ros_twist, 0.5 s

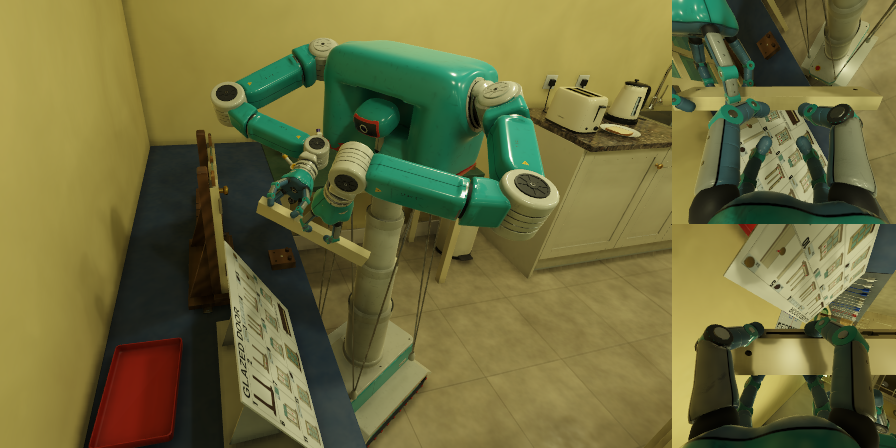R 436 -3 1090, 86 36 -36, -22 90 37, 63, tips 0 -37 122, 37 0 122, 0 39 123, -38 0 123. L 415 112 1109, -19 -47 -86, -94 34 2, 45, tips 0 29 123, 30 0 123, 0 -29 123, -30 0 123. Base. Camera 940 606 1585, -63 -55 -55, -69 72 7

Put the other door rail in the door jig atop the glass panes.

right_twist: {linear: {x: 0.001, y: 0.000, z: 0.001}, angular: {x: 0.00, y: 0.00, z: 0.00}}
right_gripper: {position: 0.048}
right_thumb: {thumb_x: 0.000, thumb_y: 0.000, thumb_z: 0.000}
right_index: {index_x: 0.000, index_y: 0.000, index_z: 0.000}
right_middle: {middle_x: 0.000, middle_y: 0.000, middle_z: -0.002}
right_ring: {ring_x: 0.000, ring_y: 0.000, ring_z: -0.002}
left_twist: {linear: {x: -0.022, y: -0.022, z: -0.030}, angular: {x: -0.02, y: 0.00, z: 0.02}}
left_gripper: {position: 0.045}
left_thumb: {thumb_x: 0.000, thumb_y: 0.000, thumb_z: 0.000}
left_index: {index_x: 0.000, index_y: 0.000, index_z: 0.000}
left_middle: {middle_x: 0.000, middle_y: 0.000, middle_z: 0.000}
left_ring: {ring_x: 0.000, ring_y: 0.000, ring_z: 0.000}
cmd_vel: {linear: {x: 0.000, y: 0.000}, angular: {z: 0.000}}
